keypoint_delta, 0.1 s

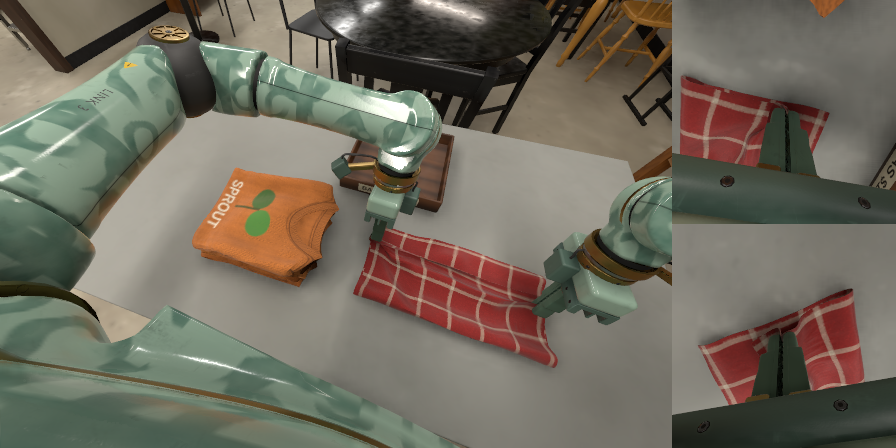R 333 429 113, -8 98 -19, -38 -21 -90, 2. L 80 428 252, -7 98 -20, 37 21 91, 1. Base. Camera 457, 0 84 54, 100 0 0

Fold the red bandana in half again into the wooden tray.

R499501498500499500503502508 L500501500497500496500501504 B500500500
